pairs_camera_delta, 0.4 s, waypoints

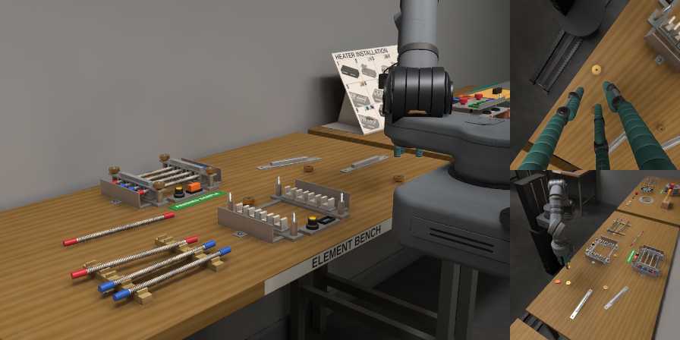R 363 -48 1455, -1 98 19, -80 11 -59, 46. Base. Camera 487, -1 -96 -29

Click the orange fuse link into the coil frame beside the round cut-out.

position x=+66 y=-5 z=+67 rotation rx=-0.8 ry=+10.3 rz=+1.6 | base forward=+0 left=+0 turn_left=+0.0
